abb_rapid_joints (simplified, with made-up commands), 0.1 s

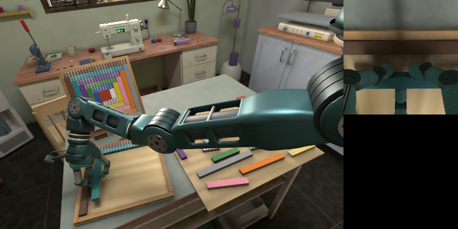R joints -27 59 41 41 -102 91, 552 316 55, 0 0 -100, 56 -83 0, 30, tips 0 -22 152, 19 11 152, -22 12 152. Torso joints 590. Base. Camera 73 330 583, 64 -48 -60, -64 -76 -7
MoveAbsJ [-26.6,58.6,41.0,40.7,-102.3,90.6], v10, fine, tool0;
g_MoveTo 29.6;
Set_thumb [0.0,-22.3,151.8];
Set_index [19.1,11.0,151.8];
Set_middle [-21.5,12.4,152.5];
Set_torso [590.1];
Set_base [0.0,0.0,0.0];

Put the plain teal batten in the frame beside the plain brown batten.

MoveAbsJ [-26.7,58.1,37.8,39.9,-99.0,87.8], v150, fine, tool0;
g_MoveTo 15.1;
Set_thumb [0.0,-19.3,150.7];
Set_index [13.9,8.1,149.9];
Set_middle [-14.8,8.6,150.1];
